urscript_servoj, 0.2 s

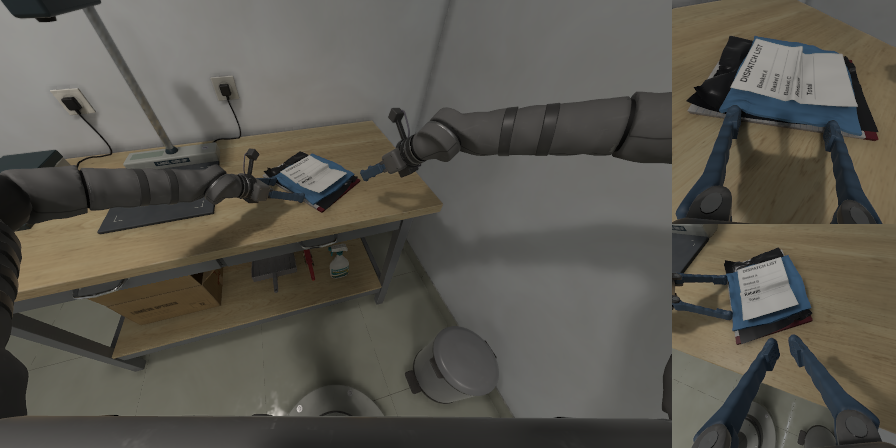R joints 111 40 -121 103 -108 35 21, 655 -95 127, 52 45 -72, 66 -75 0, 15. L joints 93 45 -120 90 -115 10 25, 710 171 20, 63 -52 -58, -63 -77 0, 124. Camera 98 0 525, 67 0 -74, 0 -100 0
servoj([1.9411, 0.6929, -2.1042, 1.7909, -1.8773, 0.6022, 0.3707]) # right
rq_move(223) # right
servoj([1.6268, 0.7893, -2.0912, 1.5743, -2.0080, 0.1717, 0.4379]) # left
rq_move(0) # left

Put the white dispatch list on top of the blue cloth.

servoj([1.9399, 0.6912, -2.1035, 1.7890, -1.8757, 0.6014, 0.3696]) # right
servoj([1.7255, 0.6812, -2.2757, 1.5009, -1.8636, 0.0314, 0.4843]) # left
rq_move(1) # left
